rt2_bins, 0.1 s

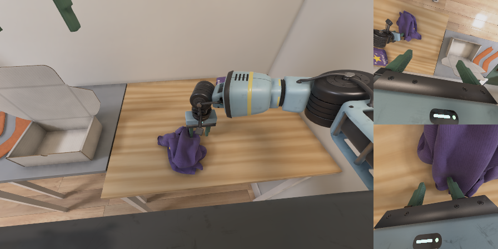R 513 -90 38, -1 -1 -100, -1 100 -1, 54. L 445 207 473, 0 0 -100, 0 100 0, 110. Base. Head -5 52. Camera 166 -7 551, 61 -5 -79, -9 -100 0

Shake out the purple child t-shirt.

0 128 129 123 128 128 128 130 128 128 128 128 128 128 0 128 128 128 128 128
